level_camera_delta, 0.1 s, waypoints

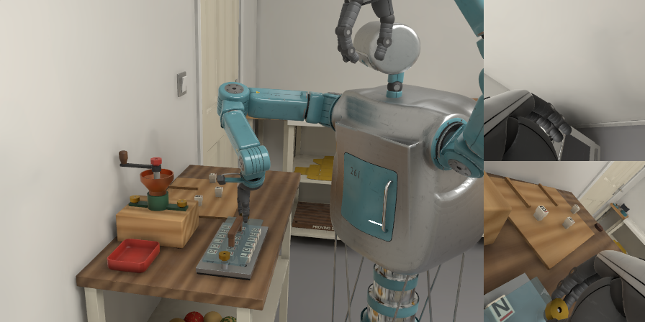R 13 564 1280, 0 100 0, -6 0 100, 22, tips 15 27 125, 24 64 126, 7 64 126. L 194 65 778, 0 100 0, 88 0 47, 45, tips 15 -17 124, 21 -77 125, 4 -77 125. Base. Camera 1471, 0 30 95, 100 -1 0

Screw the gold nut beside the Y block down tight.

R500500499500515500485t500506499i499495499m500498499 L500500501500500500501t500500500i500499500m500500500 B500500500
